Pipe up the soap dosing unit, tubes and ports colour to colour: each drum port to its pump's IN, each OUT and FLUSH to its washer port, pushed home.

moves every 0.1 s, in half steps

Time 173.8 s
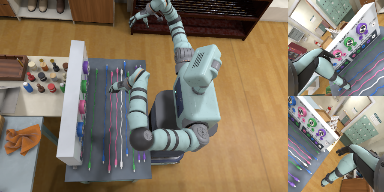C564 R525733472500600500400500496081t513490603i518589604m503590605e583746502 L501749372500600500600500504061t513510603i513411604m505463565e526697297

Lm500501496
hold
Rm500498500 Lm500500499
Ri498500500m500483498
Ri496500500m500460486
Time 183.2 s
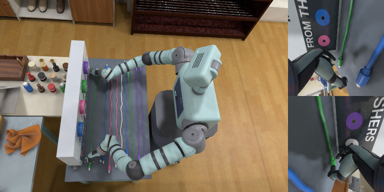C564 R458844457499576565400500498014t514521590i514558592m506536562e548792459 L469840292501575434600500501037t513495599i513428597m505463563e527756276

R502516499 L503518497t500490489i500509492
L509508495t501490494i501510496
L511504494t501491498i501507499
L511506494t500496499
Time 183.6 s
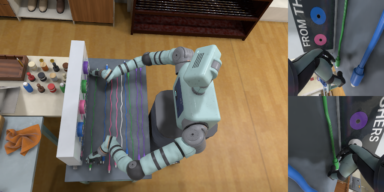C564 R458845458499576565400500498014t514521590i514558592m506536562e548793458 L469842291501575434600500501021t514485591i514438590m505463563e528758276

L508508493t500498500i500504501
L504508492
L497510492t500499500
L494510494t501497500
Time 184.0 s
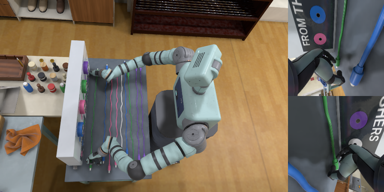C564 R458845458499576565400500498014t514521590i514558592m506536562e548793458 L469842291500575434600501501016t514482590i515444589m505463563e528759276

L492510496t500494498i500504500m500500499e494502513
L493510498t501486495i502511497m500500497
L494512500t500499500i499496503m500500501
L494512502t500503502i498491505m500500501
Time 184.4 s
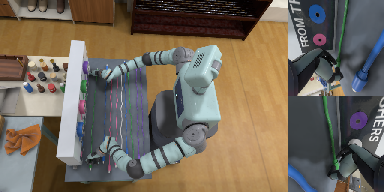C564 R458845457499576565400500498014t514521590i514558592m506536562e548793458 L467842291500575434600501501005t514474589i516451586m505464562e527759278

L494512502i497486508
L494516500i498488507
L496518499i498489506
L497518497t500501500i498490506
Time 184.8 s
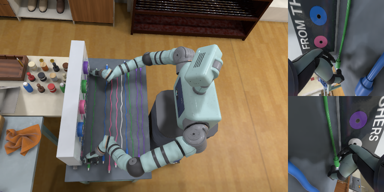C564 R458845458498576565400500498014t514521590i514558592m506536562e548793458 L466842292500575434600502501014t514479591i514442589m505464562e527759279

Li498492506
Li500500503
Li501506498
Li501507498
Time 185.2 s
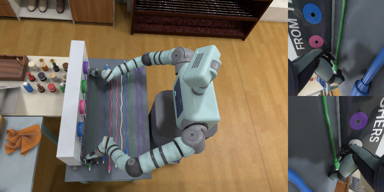C564 R458845457499576565400500498014t514521590i514558591m506536562e548793458 L465845291501576434600500501016t514480590i513438593m505464562e527760280

Lt500501500i501505497
Rt501505500i501495500 L496496499t500497500i501507499
R501498497 L489496498i501506499
Ri501495500 L491496499i501505500
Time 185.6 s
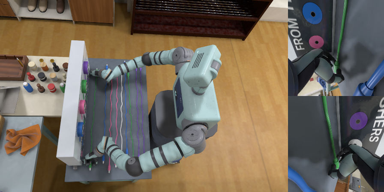C564 R458845457499576565400500498008t515525590i515554591m506536562e548793458 L464845291501575434600500501010t514477591i515446592m505464562e526760281

Ri500495500 L496496499t501498500i501505500
Ri500495500 Lt500498500i500505500
Ri500497500 Lt500497500i500505500
Rt500502499i501497498 Lt500498500
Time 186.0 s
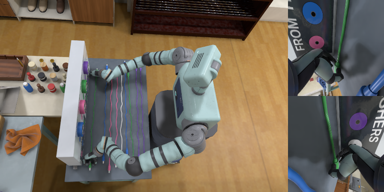C564 R458845457499576565400500498006t515525590i515551592m506536562e548793458 L463845291501575434600500501006t514475591i515450592m505464562e526760281

Rt500506497i501493496m500500498 Lt500497498i501504497m500500499
Rt501510495i502491494m500500497 Lt501493496i502508495m500500497
Rt501505498i501494498 Lt501489494i502510493
R502492499t501504499i501495499m500500497 L502492499t501490495i502510494m500500497
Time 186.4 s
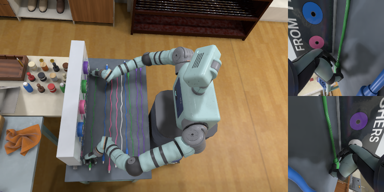C564 R458845457499576565400500498004t515526589i515550591m506536559e548793458 L463845291501575434600500501005t515475590i515451591m505463560e526760281

R503484497m500500497 L503486501t501488495i502511494m500500497
R503472497t500504499e496492506 L503474503
R503460497m500500497e494490508 L503460503m500500497
R501464497e496494506 L503466503
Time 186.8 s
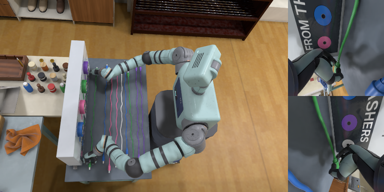C564 R458840457499576565400500498004t515526590i515550592m506536556e548792460 L463839291501575434600500501005t515475591i515451592m505463557e526757279

L503484501
R502494499m500501498 Lm500500498
hold
hold
Lm500499499
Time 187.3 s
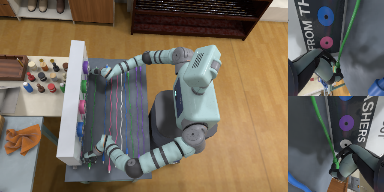C564 R458838457499576565400500498005t515526590i515550592m506537553e548792460 L463838292501575434600500501005t515475591i515451592m505463553e526756278

hold
R504496499 L504496499
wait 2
R502494495500498500500 L504494505500502500500
R511480473500484500500 L513476531502516499500
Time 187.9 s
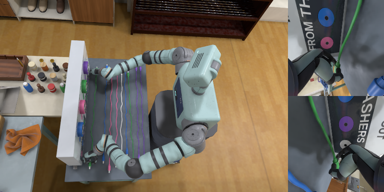C564 R458837455497576565400500496005t515526590i515550592m506537553e549792460 L464837293500576434600500499006t514475591i515451592m505462553e526756278

R522464450499470498500 L522456560502530499500e495464491
R527456439499464498500i501495497m500501499 L524446574502534499500
R527456439497464499500t501506498i501494497 L526448573501534497500
R525458438497464497500t501507497i501493496 L524448574501536497500
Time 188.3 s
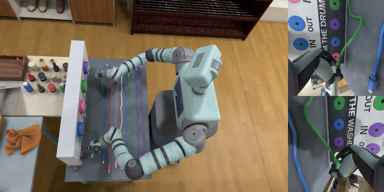C564 R463830444483576562404501472005t514526590i516550592m506538553e553791466 L468827307485576437597499476006t514475591i515451592m505462553e525748276

R522458437499462496500t501508496i501492495 L524448572503536497500
R523458439499462498500t502509496i502491495e498480524 L523450570503536497500e493462505
R525458438497464499500t502510496i502490495 L524448572502536499500e491462510
R525456440497464497500 L524448572502536499500e493462509
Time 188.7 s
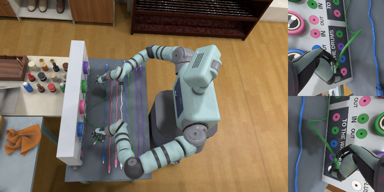C564 R468820428466578553417502444004t515527590i516549591m506538552e553788470 L473815326468578446585498447006t514475591i515451592m505462553e524740276

R523456441497462497500t502511496i501489494 L524448572503534497500
R523456439497462497500 L523448570503534497500
R523458439497464497500 L524452568501536497500
R523456439497462499500 L519456565502536499500
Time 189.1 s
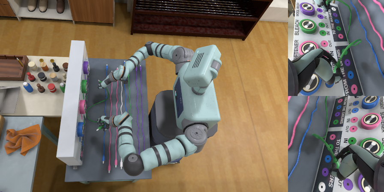C564 R472811414454579540437502423004t515527590i515549591m506538552e551783473 L477804342456579457567498426006t514475591i515451592m505462553e522732279

R523456441497462499500 L513468561504536499500
R523456439497462497500 L505492549503536497500e496488512
R521458439499464496500 L494514536503536497500
R514464444499464496500 L482542521503536497500
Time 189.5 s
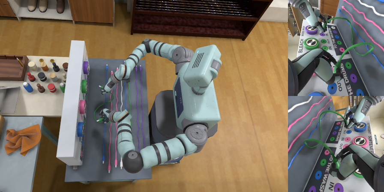C564 R476802401446580525461502408004t515527590i515549591m506538552e545778474 L477805353447580472544498410006t514475591i515451592m505462553e522730281

R504470447497462497500 L472562510504534499500
R486484454497462497500 L465574504504536499500
R466498463497462499500 L465580502502536499500
R449510471497462499500 L462580501502536499500
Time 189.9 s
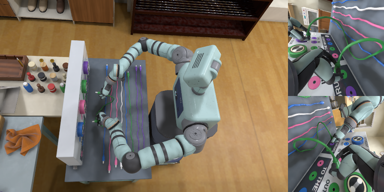C564 R472800392443581509486501401004t515527590i515549591m506538552e539772471 L470820355443581486522499402006t514475591i515451592m505462553e521740282

R439516479497466497500 L462576501503534497500
R440514487497478499500 L460554500502522499500
R449510493498490501500 L459530498502510499500
R473504497 L476510498
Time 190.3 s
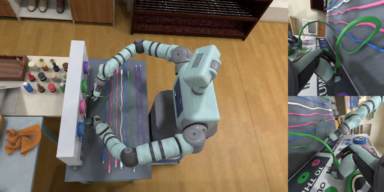C564 R458804388444582497504499400004t515527590i515549591m506538552e532769465 L459833355443582498504500400006t514475591i515451592m505462553e520748289

R495498498501498502500
Rt501509496i502490495 L504496499
Rt500505498i501494497
Rt500504499
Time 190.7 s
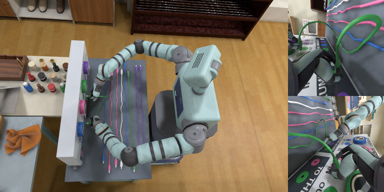C564 R458804388443582497505500400005t515527590i516549592m506538552e531769464 L460833355443582498504500400006t514475591i515451592m505462553e520749290

Lt502488494i502511494m500500499
Ri501495497
R496500499t501506498 L496490501
R490504497 L491482503
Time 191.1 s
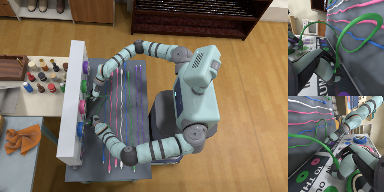C564 R457805388443582497504500400005t515526591i516549591m506538552e531769463 L458832355443582498504500400006t515475591i515451592m506462552e520748290

R488502496 L488484502
R490498497 L490492501
R491498499 L491496499
R491496499 L491496499
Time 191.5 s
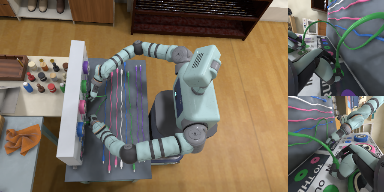C564 R454806387443582497505500400005t515526591i516549591m506538552e530769461 L456831356443582498504500400006t515475591i515451592m506462552e519747293

R495496498 L496496499
L497496499499500503500
Rt501508497i501494498 L499498498
Rt501509496i501493497
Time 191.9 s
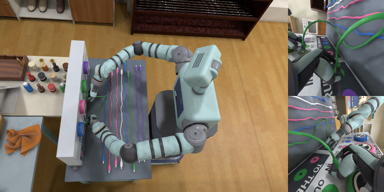C564 R454805387443582497504500400005t516526590i516549591m506538552e529769461 L455831356442582498504500400005t515475591i515451592m506462552e519747294

Rt501510496i501491496
Rt500511495i501490495
R497494499 L499506498
R497492499i502489494 L497514499
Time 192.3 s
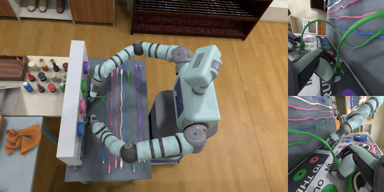C564 R454805387443582497505500400004t516527590i515549591m506538552e529769461 L455831356442582498504500400005t515475590i515451592m506462552e519747294

R496492499t501511495 L496510499
R491494499 L493502498
R491498499 L493500498
R491500499 L492502496
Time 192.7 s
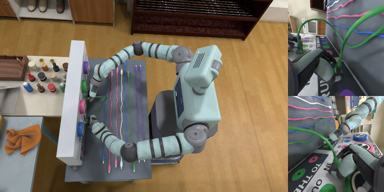C564 R453804387443582497505500400004t517527589i515549591m506538552e529769460 L455832356442582498504500400005t516475590i515451592m506462552e519749295

R492500501 L490504497
R492500503 L491502499
hold
hold
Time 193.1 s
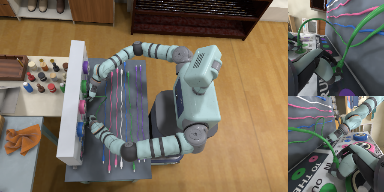C564 R452805387443582497505500400004t517527589i515549591m506538552e528769459 L454833356442582498504500400005t516474590i515452591m506462552e519749296

hold
L502494499
L504490499
R496496501 L499494498
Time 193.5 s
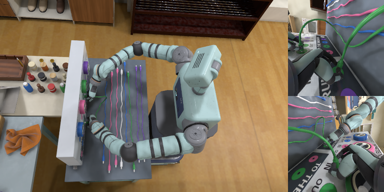C564 R452805387443582497505500400004t517527589i515549591m506538552e528769459 L454832356442582498504500400005t515474590i515452591m506462552e519748295

L495500498
L496502499
L496500501
hold
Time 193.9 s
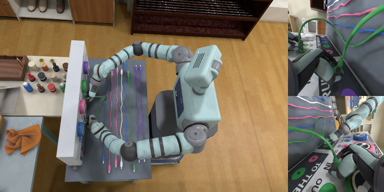C564 R452805387443582497505500400004t517527589i515550591m506538552e528769459 L453832356442582498504500400004t516474590i515452591m506462552e519748296

Rt499510496 L496498499
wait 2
L497500499
hold
L499500498
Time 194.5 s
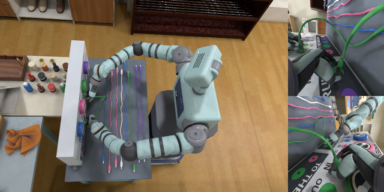C564 R452805387443582497505500400004t516527589i515550591m506538552e528769459 L453832356442582498504500400004t516474590i515452591m506462552e519748296

L501498497
L503496497
L501498497
L497502497
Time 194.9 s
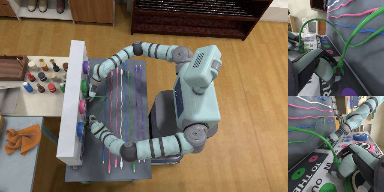C564 R452805387443582497505500400004t516527589i515550591m506538552e528769460 L454831356442582498504500400004t515474590i515452591m506462552e519748295

L495502498
R496498499 L494500500
hold
L495498498
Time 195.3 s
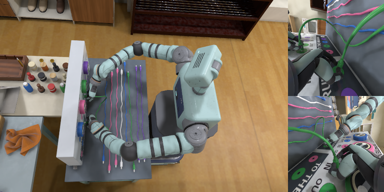C564 R452805387443582497505500400004t516527589i515550591m506538552e528769459 L453832356442582498504500400004t516474590i515452591m506462552e519748296

hold
hold
Lt500494498i501506498
Li501505499
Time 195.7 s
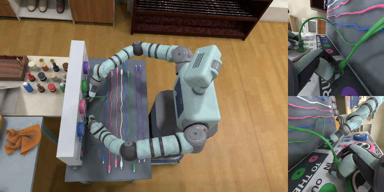C564 R452805387443582497505500400004t516527589i515549591m506538552e528769459 L452832355442582498504500400000t516468587i517458588m506463552e519748296

Lt499502503i499498504m500501510
Lt499498502i499499502
Rt498509497 Lt500497502i500499502
R498498501t499504499i501495498 Lt500496500
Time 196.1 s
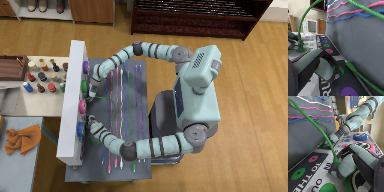C564 R452805387443582497505500400004t516527589i515549591m506538552e528769459 L452832355442582498504500400000t515467590i516457591m506464561e519748296

R503498501t500499500i500500501 Lt500499499i500501499
Ri500501500 Lt500498498i500503498m500500499
Rt500499500i500502500 Lm500500497
Rt500498500i500502499
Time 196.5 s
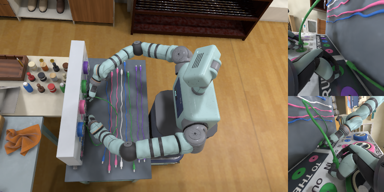C564 R452805387443582497504500400007t517526590i515551592m506538552e529769460 L452832355443582498504500400000t515467590i516457591m506464561e519748296

Rt499496500i499504499 Lm500500497
Rt499496500
Rt499498500i499504500m500499502
R506496500t499503501i500498501m499498510
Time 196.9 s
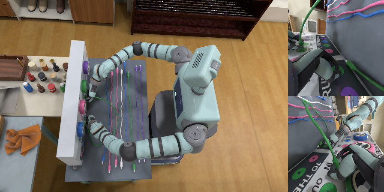C564 R452805387443582497504500400013t516522590i515555591m506538553e529769460 L452832355442582498504500400000t515467590i516457591m506464558e519748296

R520494501t499504501i500496501 Lm500500499
R530494502t499504500m500500507
R522494503t500504500i501495500
Rt500503500i501494500
